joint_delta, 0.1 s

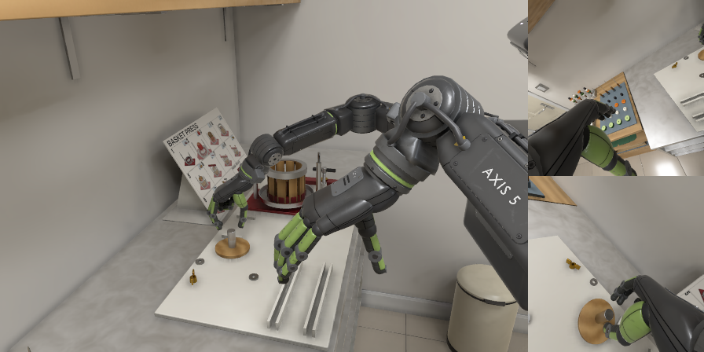R joints 95 43 -105 79 72 -49 42, 638 -250 93, 0 0 -100, 100 6 0, 40, tips 15 19 125, 24 74 126, 6 74 125, -10 40 66, -21 39 59. L joints 112 65 -73 124 87 -96 58, 405 248 318, 0 -1 -100, -100 -1 0, 96, tips 15 12 123, 21 -106 124, 4 -106 125, -13 -107 122, -28 -104 102. Torso joints 425. Base. Camera 436 693 626, 10 -92 -39, -99 -10 -4

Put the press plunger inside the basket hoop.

R492499499498494506504501t500500500i500500500r500500500l500500499 B500500500
